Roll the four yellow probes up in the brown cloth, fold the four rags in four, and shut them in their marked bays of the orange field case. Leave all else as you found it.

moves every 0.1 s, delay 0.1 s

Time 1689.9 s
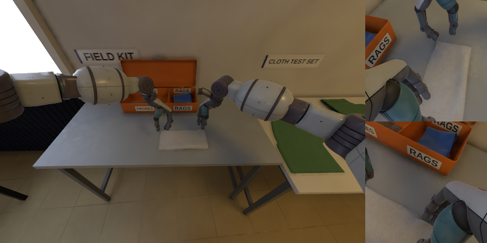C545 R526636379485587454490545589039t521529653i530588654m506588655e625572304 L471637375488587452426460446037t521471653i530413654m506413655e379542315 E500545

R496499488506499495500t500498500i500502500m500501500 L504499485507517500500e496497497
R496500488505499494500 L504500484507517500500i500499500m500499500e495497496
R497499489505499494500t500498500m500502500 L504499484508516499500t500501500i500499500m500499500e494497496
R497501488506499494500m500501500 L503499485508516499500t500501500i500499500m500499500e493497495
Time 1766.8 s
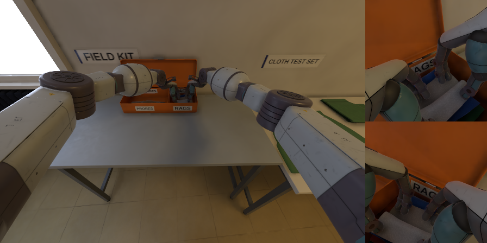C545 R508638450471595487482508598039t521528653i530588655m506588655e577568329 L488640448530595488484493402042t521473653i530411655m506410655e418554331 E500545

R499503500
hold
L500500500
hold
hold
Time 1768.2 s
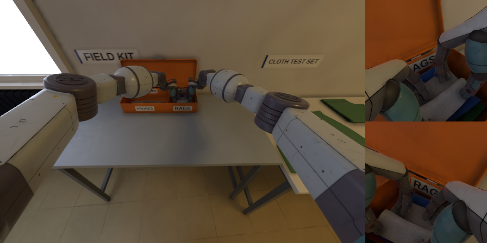C545 R508641450470595487482508598039t521528653i530588655m506588655e576570328 L488643449529595488484493402042t521473653i530411655m506410655e419556331 E500545

hold
Rt500498500i500501500m500501500 Lt500502501i500498500m500498500
Ri500502500m500502500
Ri500501500m500501500 Lt500501500
Rt500498500i500502500m500503500 L500500501t500502500i500498500m500497500
R501500501m500501500 Lt500501500i500499500m500498500
Rt500497500i500503500m500503500 L500500501t500503500i500497500m500495500
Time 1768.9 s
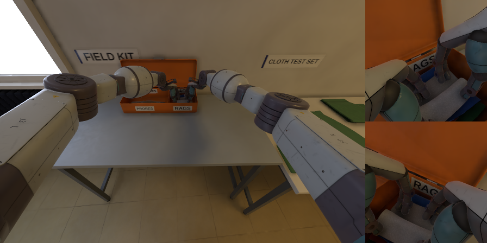C545 R508641450470595487482508598043t521526653i530590655m506590655e576570328 L488643449529595488484493402046t521475653i530409655m506408654e419556331 E500545

Rt500499500i500501500m500501500 L500500501t500501500i500499500m500497500
Rt500496500i500503500m500504500 L500500502t500504500i500496500m501495500
Rt501499500i500501500m500501500 Lt500501500i500499500m501498500
R500501501t501496500i500504500m500504500 L500501501499500500500t500504500i500496500m500495500
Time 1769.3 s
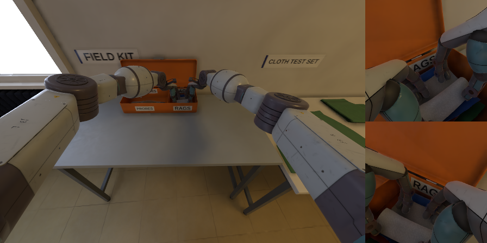C545 R508641451470595487482508598048t521524653i530592655m506593655e576570329 L488643449529595488484493402052t521478654i530406655m506405654e419557331 E500545

Rt500499500i500501500m500501500 Lt500501500i500499500m500497500
Rt500496500i500504500m500504500 L501500501t500504500i500496500m500494500
R500500501t500499500i499501500m500501500 Lt501502500i500499500m500497500
Rt500496500i499504500m500504500 L500500501t501504500i500496500m500495500
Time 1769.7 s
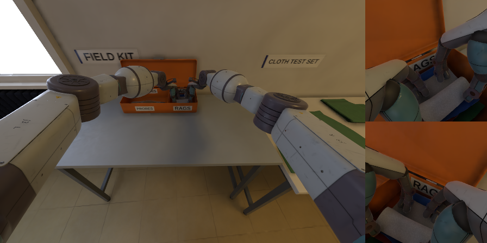C545 R508642451470595487482508598056t521520653i530596655m505596655e575570329 L488643449529595487484492402060t521481654i530402655m506400654e421557331 E500545

R500499501500500499500t500499500i500501500m500501500 L500501501t500502500i500498500m499498501
Rt500496500i500504500m500504500 L500501501500500499500t500504500i500496500m499495501
Rt500499500i500501500m500501500 L500500501t500502500i499498500m499497501
Rt500496500i500504500m500504500 Lt500504500i499496500m500495500
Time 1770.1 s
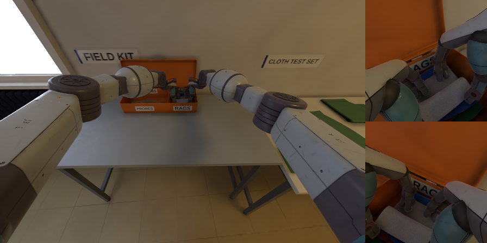C545 R508641451471595487482508598060t521518653i530598655m505599655e575570329 L488643450530595487484492402066t521484654i530399655m506397655e421558331 E500545

Rt500499500i500501500m500501500 L500501501t500502500i500498500m500497500
R500501501t500496500i500504500m500504500 Lt500504500i500497500m500495500
Rt500496500 L501501501
Lm500497500
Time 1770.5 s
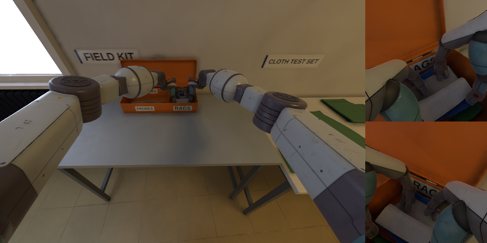C545 R508641451471595487482508598066t521515653i530602655m505602655e575570329 L488643450530595487484492402073t521488654i530396655m506393655e421558331 E500545

hold
Lm500499500
Lm501500500
Lm500498500
R500498500 L500499501499500500500m500499500
R500496501498501500500 L500496501498500500500t500495500i500503500m500502500
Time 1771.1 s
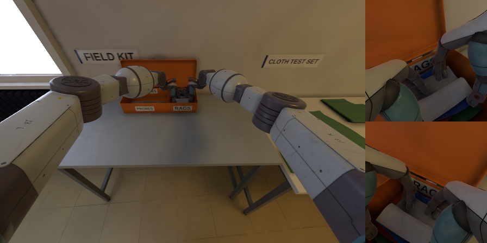C545 R508641451471595487482508598071t521512653i530604655m505604655e575570329 L488643450530595487484492402076t521490654i530395655m506392654e422558331 E500545

R501494501t500501500i500499500 L500494501498500500500t500499500i500501500
R500494501497500500500 L499494501498500500500t500499500i500501500m500501500
R500494500i500500499m500499500 L499494501497500500500t500493500i500505500m500503500
R499493500498500501500i500499500 L500494501t500500499i501500500m500502500
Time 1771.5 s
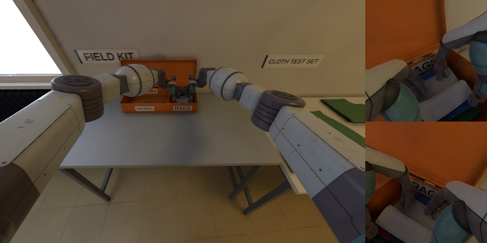C545 R508639451471594484482511598070t521513653i530603655m505604655e573569329 L488641450530594484484489402072t521488654i530397655m506393654e423558332 E500545

R500494500498500500500 L499494501498500500500t500502500i500499500m500502500
R500494500497500500500t500501500 L500494501498500500500t500503500m500502500
R499494501497500500500 L500493501497500500500
R501494501497500500500 L500494501m500501500
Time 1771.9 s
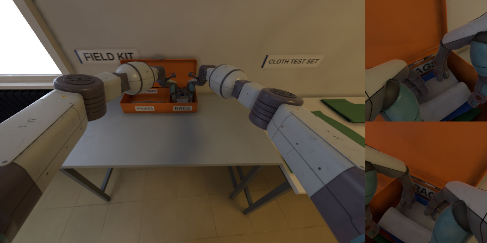C545 R508637451470594481482514597069t521513653i530602655m505603655e571567330 L488638451530594481484486402070t521488653i530397655m506396654e425557332 E500545

R501496500 L500496501498500500500
R500498500
hold
hold
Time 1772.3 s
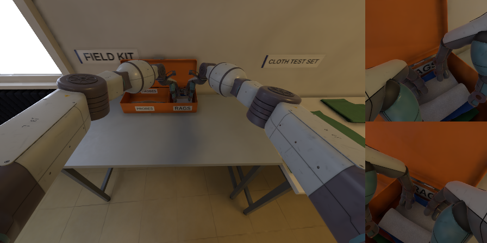C545 R508635451470593479482516597069t521513653i530602655m505603655e569566331 L488637451530593479484483403070t521487653i530397655m506397654e427557332 E500545

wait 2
Rt500502500i500498500m500497500 Lt500498500i500502500m500502500
R500501499t500504500m500498500 Lt500496500m500501500
R500501498t500501500i500500499 L500501499t500500499i500500499
R500502498t500502500i500498500m500498500 L500501498t500498500i500502500m500502500
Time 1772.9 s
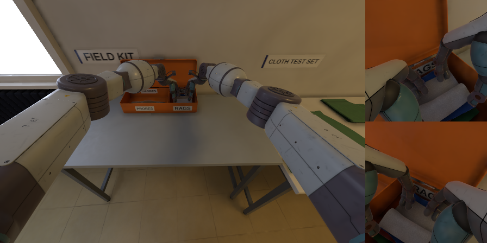C545 R508635451471593479482516597065t521516653i530601655m505601655e569566331 L488637451530593479484483403066t521485653i530398655m506398654e427557332 E500545

R500501498t500506500i500496500m500497499 L500501497t500495500i500504500m500503500
R499501497t500499500i500499500m500499499 L500501498t500500501i500501500m500501500
R499501497t500502500i500498500m500497500 L500501498501501501500t500498500i500502500m500503500e497495500
R500502498t500502500i500498500m500499500 L501501498t500498500i500502500m500501500
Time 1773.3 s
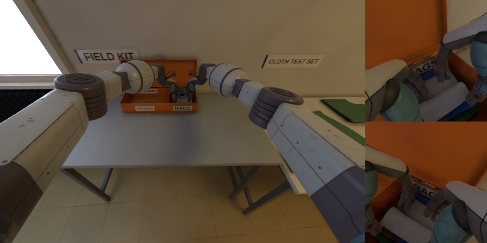C545 R508636450471593479482516597060t521518653i530598654m505599654e571567330 L488637450530593479484484403063t521484654i530401654m506400655e425556332 E500545

R500501498t501509500i500494500m500498500 L501500498500500500500t500491499i500506500m500503500
R500501498t500501500i500499500 L501502497t500499500i500501500
R499501497t500502500i500497500m500495500 L501502497t500498500i500503500m500505500
Rt499502500i500497500 L500501497t500499500m500501500
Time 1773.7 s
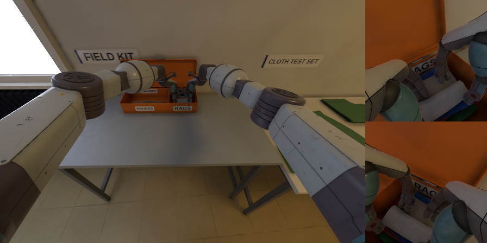C545 R508636449471593479482516597053t522522653i530595655m506597654e572567330 L488638449530593480484484403055t521479653i530404655m506403655e424555332 E500545

R499500497t500504500i500495500m500496500 L500500498t500492499i500506499m500502499
Rt500499500i501500500m500499500 L500500498t500499500i500501500m500502500
R499501497t500505500i500497500m500498500 L500500498t500498500i500503500m500505500
R500500498t500501500i500498500 L500500497t500498501i500503501
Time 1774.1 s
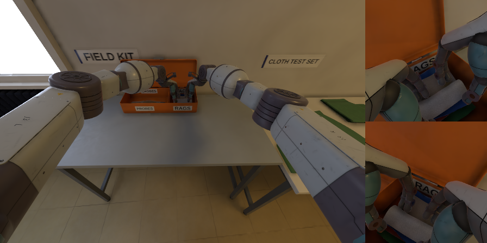C545 R508637448471593479482516597047t521524653i530592655m506592654e574567330 L488638448530593480484484403047t521475653i529408654m506406654e423555332 E500545

R500500497t500504500i500495500m500496500 L500500498i500504500m500505500
Rt500504500i500496500m500496500 L500500498t500499500i500501500m499500500
R500500497i500495500m500496500 L501500497t500494499i500504499m500503500
R500500497t500504500m500496500 Lt500498500i500502500m500502500
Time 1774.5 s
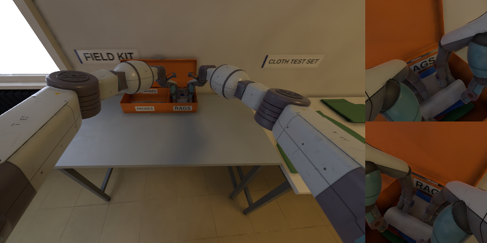C545 R508637447471593479482516597037t522529653i530586655m506588654e576567329 L488638447530593480484484403041t522473653i529411654m506410654e421554332 E500545

R499500497t500503499m500499500 L501500497t500496500i500504500m500505500
R499500498t500499500e503497500 Lt500501500i500500501m500501500
R499500498t500502500i500497500m500497500 L500500498t500495499i500503500m500502500
R500500497t500503500i500496500m500496500 L500500498t500499500i500501500m500502500
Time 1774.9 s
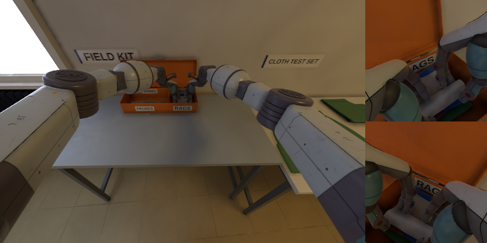C545 R507637446471593479482516597033t522531653i530583655m506586654e577567329 L488638446530593480484484403035t522469653i529414655m506414654e420554331 E500545

Rt500504500m500496500 L500500497m500501500
R500500498t500503500i500498500m500499500 Lt500493499i500506499m500503500
Rt500509498i500494498m500498499 Lt500499500i500502500m500502500
R500500500t499500500i500499500m500499500 Lt500498500i500501500m500501500
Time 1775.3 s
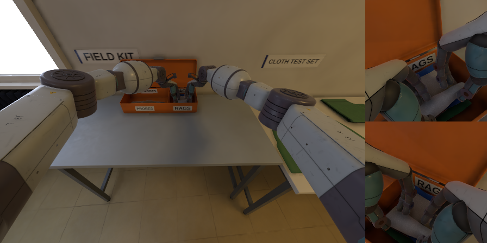C545 R507636445471593479482516597024t522535653i530579654m506582654e579567329 L488638445530593480484484403026t522464653i529419654m506417654e419553331 E500545

Rt500502500i500499500 Lt500491498i500506499m500503499
Rt500496501i500504501m500500501 Lt500501500i501500500m499500500
R500502500 L500502500m500500501
R500503500i500503500 L500503500i500496501m500499501
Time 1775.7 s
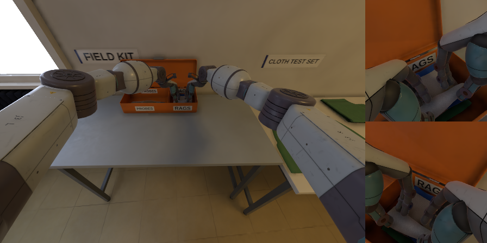C545 R507637445471593479482516597023t522537653i530579654m506581654e579567329 L488638445530593479484484403022t522462652i530421654m505418654e419553331 E500545

R500505500 L500504500
R500504501t500498500i500502500m500501500 L500504501t500502500i500498500
R500505500 L500504500i500499500
R500504500t500498500m500502500 L500504500i500499500m500499500
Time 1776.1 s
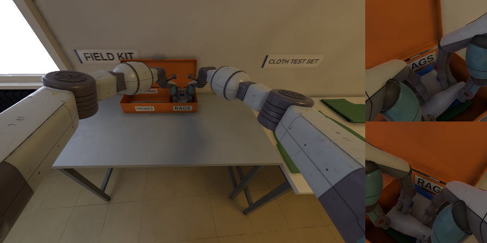C545 R507638445471593479482516597026t521535653i530582654m506581655e578567329 L488639445530593479484484403028t522466653i530418655m506418655e420554331 E500545

R500504500 L500504500t500501501
R500503501 L500504500
hold
R500501500
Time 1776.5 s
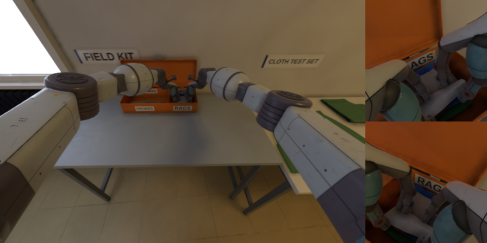C545 R507640445471593479482516597029t521533653i530582654m506583655e577568329 L488641445530593479483484403030t521468654i530417655m506417655e420556331 E500545

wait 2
Lt500498500i500501500m500501500
Rt500505499i500498499m500498499 Lm500502500
Rt500502500i500499500m500498500 L500501499t500497500i500502500m500503500
R500500499t500502500m500499500 Lt500496499i500502499m500502499
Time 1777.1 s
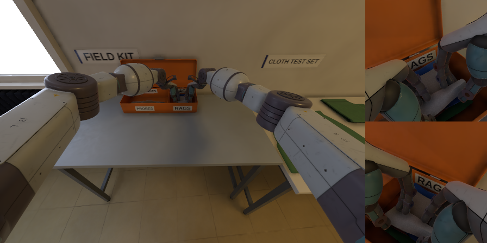C545 R507640445471593479482516597026t521535653i530581654m506582654e577569329 L488641445530593479484484403027t522466654i530418655m506418655e420556331 E500545

Rt501508498i500495499m500498499 L500500499t500499500i500501500m500501500
Rt500500501i500499500m500498500 Li500501500m500501500
Rt500502500i500499500m500499500
Rt500509498i500495499m500496499
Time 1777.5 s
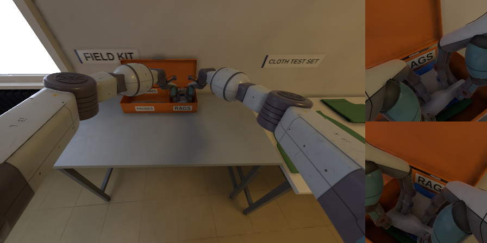C545 R507640445471593479482516597020t522538653i530579654m506580654e578569329 L488641445530593480484484403024t521464653i530420654m506420655e420555331 E500545

Rt502519494i500488497m500493498 Lt500498500i500502500m500502500
Rt502518494i500488496m500493498 L500500499t500496499i500501500m500501500
R500500499t501512496i500491497m500494499 Lt500499500i500499500
L500500499t500498500i500502500m500502500
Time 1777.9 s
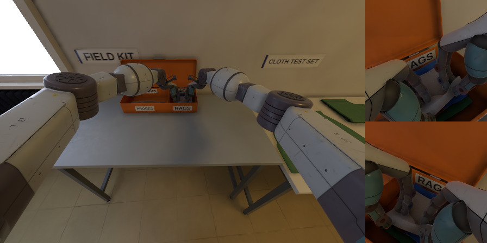C545 R507640445471593479482516597002t523550649i530572652m506573652e578569328 L488641445530593479483484403020t522462653i530421654m506421655e419555331 E500545

Rt500508497i499492498 L500500499t500494498i500504499m500502499
Rt500506498i499493498 Lt500499500i500499500m500501500
Rt500503500i500495499m500499500 Li500501500m500501500
Rt500501500i500497499 Lt500495499i500503499m500502499
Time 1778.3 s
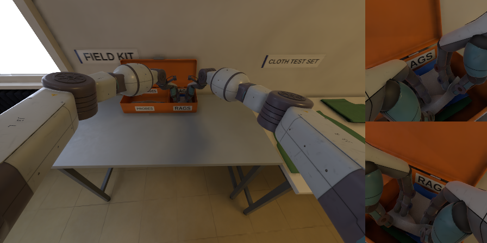C545 R507640445471593479482516597001t523550650i529572653m506572653e578569328 L488641445530593480484484403017t522460653i530422654m506423654e419555331 E500545

Lt500501500i500499500m500501500
R500500499t500501500i500497500 L500500499t500500501i500501501m500501501
Rt500500501i500498500 Lt500498500i500500501m500500501
Rt500500501m500500501 Lt500501500i500499500
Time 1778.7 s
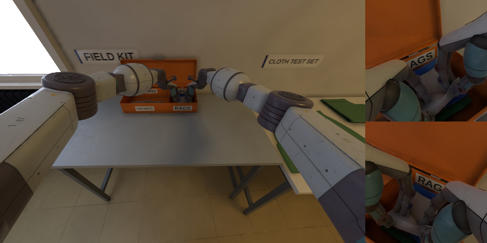C545 R507640445471593479482516597003t522548651i530572654m505572653e578569328 L488641444530593479484484403015t521459653i530423655m506424655e419555331 E500545

Rt499499501i500499500 Lt500501500i500502500m500501500
Lt500501500i500501500
Rt500501500m500499500 Lt500501500
Rt500501500 L500500499t501493499i500503499m500503499
Rt500499500 Lt500499500i500502500m500502499
R500499499 Lt500496499i500503499m500502499
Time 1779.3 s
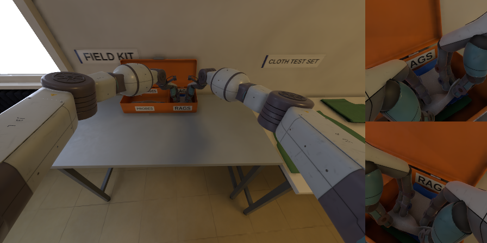C545 R507640445471593479482516597004t522547652i530572654m505572654e578569328 L488641444530593479483484403012t522458653i530425654m506426655e418555331 E500545

Lt499503501i500499501m500500501
Rt500499500i500500501 Lt500499500i500501500m500500501
Lt501492498i500505499m500502499
Rt500504499i500498499m500499499 Lt500499500i500502500m500502500
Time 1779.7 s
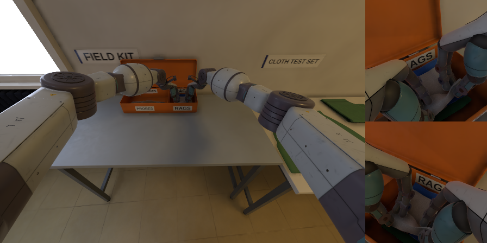C545 R507640444471593479482516597006t522545653i530571654m505572654e579568328 L488641444530593480484484403010t521457653i530426655m506427655e418555331 E500545

Rt501509498i500494498m501497499 L501501499t500499500i500501500m500502500
Rt502516495i500490496m501495498 Lt499505502i500498501m500500501
R500500499t502519493i499488496m501493498 L500500499t499500501i500501500m500502500
Ri499487495 Lt500494499i500505499m500503499
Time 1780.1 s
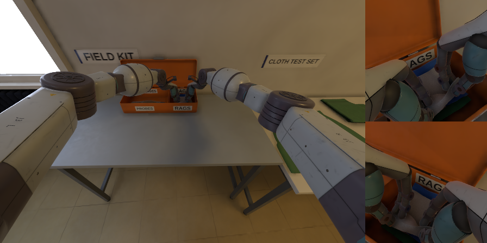C545 R507640444471593479482516597001t522549652i530570654m506570654e579568328 L489641444530593480483484403005t522455653i530429654m506429655e418555331 E500545

Lt500499500i501500500m500501500
Lt500497500i500501500m500501500
Rt502518493m500494497 Lt501492498i500504499m500503499
R500500500499499501500t502519493i500487495 L500500499t502482493i499511496m500507497
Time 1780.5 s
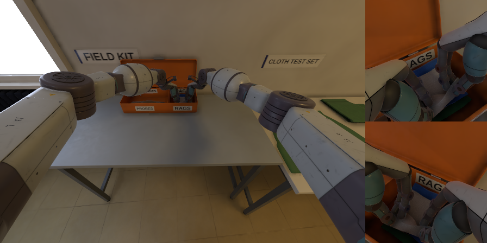C545 R507640444471593479482516597000t522549652i530570654m506569654e579569328 L488641444530593480483484403002t521453653i530430654m506430655e418555331 E500545

Lt502479492i499513495m501508497
R500500499500500500500 Lt502483493
Ri499486495
Lt503484493i500513495
